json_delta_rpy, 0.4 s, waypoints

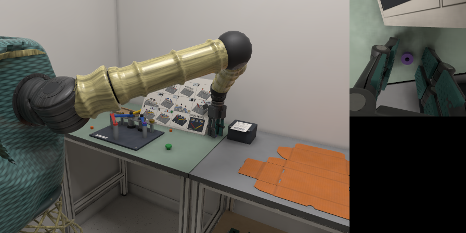R 791 -477 25, 0 0 -100, 84 -54 0, 36. Base. Camera -447 -785 563, 86 37 -34, 41 -91 3

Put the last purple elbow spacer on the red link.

{"arm": {"position": {"x": -0.4, "y": 0.0, "z": -4.9}, "rotation": {"roll": 0.0, "pitch": -0.1, "yaw": 0.0}}, "base": {"forward": -0.1, "left": 0.0, "turn_left": 0.0}}
